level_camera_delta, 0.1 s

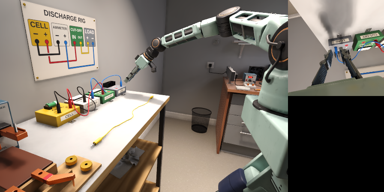R -94 196 991, -63 74 25, -32 6 -95, 30. Base. Camera 298, 1 30 96, 100 -2 0

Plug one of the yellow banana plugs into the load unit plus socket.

R529484480509484480500 B500500500
